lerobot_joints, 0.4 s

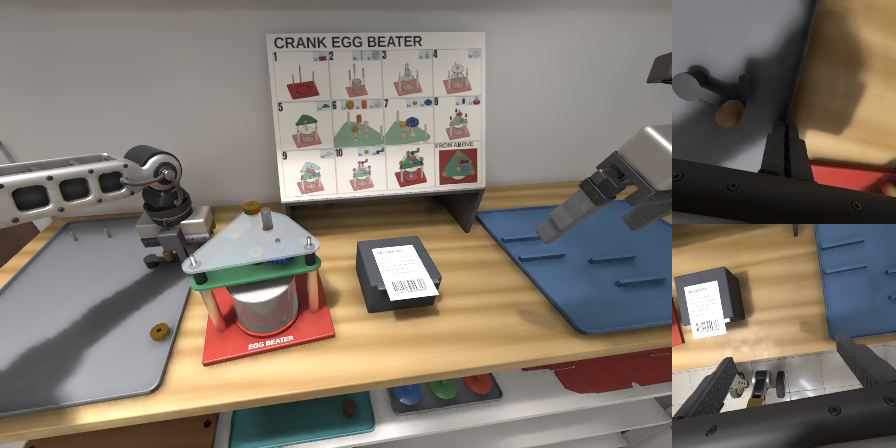R joints 109 78 -80 126 -82 95 38, 376 -300 227, 34 6 -94, 18 -98 0, 110. L joints 90 42 -102 76 -86 78 41, 530 268 18, 0 0 -100, 13 -99 0, 3. Torso joints 383. Base. Camera 127 -2 421, 80 -2 -60, -2 -100 0
{"right_j1.pos": 109.2, "right_j2.pos": 78.5, "right_j3.pos": -80.4, "right_j4.pos": 125.5, "right_j5.pos": -82.3, "right_j6.pos": 94.7, "right_j7.pos": 38.2, "right_grip.pos": 100, "left_j1.pos": 90.3, "left_j2.pos": 42.1, "left_j3.pos": -102.3, "left_j4.pos": 75.8, "left_j5.pos": -86.5, "left_j6.pos": 78.2, "left_j7.pos": 40.7, "left_grip.pos": 3, "t1.pos": 383.3, "forward.pos": 0.0, "left.pos": 0.0, "turn_left.pos": 0.0}

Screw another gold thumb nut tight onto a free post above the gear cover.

{"right_j1.pos": 109.2, "right_j2.pos": 78.5, "right_j3.pos": -80.4, "right_j4.pos": 125.5, "right_j5.pos": -82.3, "right_j6.pos": 94.7, "right_j7.pos": 38.1, "right_grip.pos": 100, "left_j1.pos": 90.2, "left_j2.pos": 42.1, "left_j3.pos": -102.3, "left_j4.pos": 75.7, "left_j5.pos": -86.5, "left_j6.pos": 78.2, "left_j7.pos": 39.7, "left_grip.pos": 19, "t1.pos": 383.2, "forward.pos": 0.0, "left.pos": 0.0, "turn_left.pos": 0.0}
